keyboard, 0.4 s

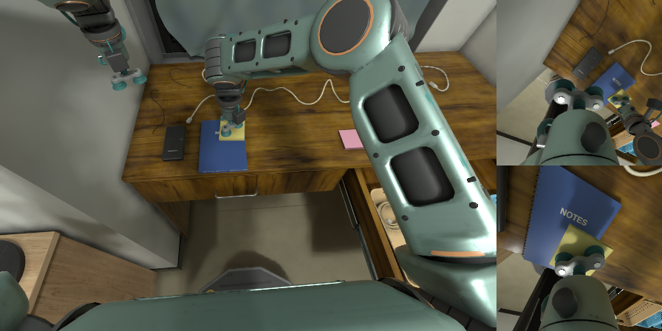R -50 527 463, 0 100 -1, 72 0 70, 0. L -284 356 458, 0 100 0, 88 0 48, 40. Camera 1372, 0 85 53, 100 0 0

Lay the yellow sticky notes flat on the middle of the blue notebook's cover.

R> a36 s6 q4
